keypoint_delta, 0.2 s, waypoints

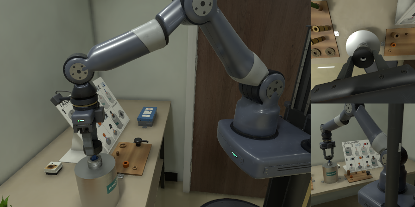R -191 321 500, 0 100 1, -8 -1 100, 51. Base. Camera 532, -1 37 93, 100 2 0

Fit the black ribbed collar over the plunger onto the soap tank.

R500509500499499508500499491 B500500500
